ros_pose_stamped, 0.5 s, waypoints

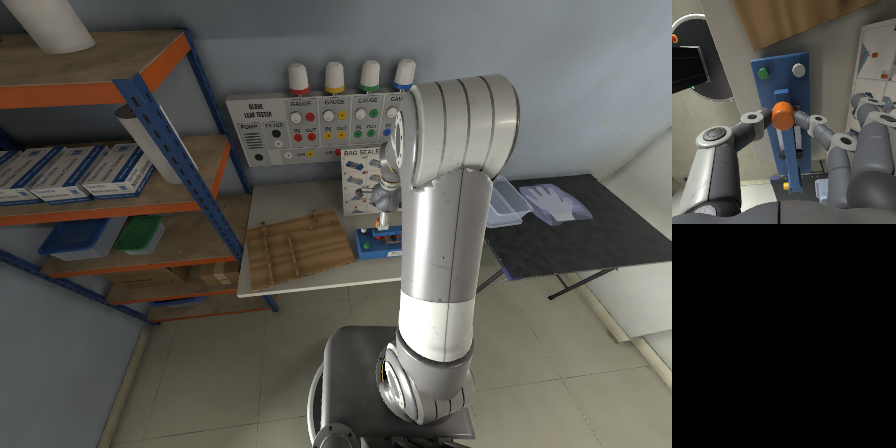R 548 2 1026, 0 0 -100, 100 -5 0, 26, tips 0 -27 176, 30 96 176, 0 22 177, -30 103 173. Base. Camera 15 158 1684, 61 1 -79, 2 -100 0
pose: {position: {x: 0.5485, y: 0.0024, z: 1.0258}, orientation: {x: -0.725, y: -0.688, z: 0.000, w: 0.002}}
gripper: {position: 0.0258}
thumb: {thumb_x: 0.0000, thumb_y: -0.0268, thumb_z: 0.1756}
index: {index_x: 0.0303, index_y: 0.0958, index_z: 0.1757}
middle: {middle_x: 0.0000, middle_y: 0.0222, middle_z: 0.1774}
ring: {ring_x: -0.0303, ring_y: 0.1028, ring_z: 0.1735}
base: {forward: 0.0000, left: 0.0000, turn_left: 0.000}

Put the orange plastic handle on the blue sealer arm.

pose: {position: {x: 0.5480, y: 0.0014, z: 1.0083}, orientation: {x: -0.725, y: -0.688, z: -0.006, w: -0.004}}
gripper: {position: 0.0109}
thumb: {thumb_x: 0.0000, thumb_y: -0.0161, thumb_z: 0.1720}
index: {index_x: 0.0303, index_y: 0.0956, index_z: 0.1759}
middle: {middle_x: 0.0000, middle_y: 0.0055, middle_z: 0.1714}
ring: {ring_x: -0.0303, ring_y: 0.1079, ring_z: 0.1700}
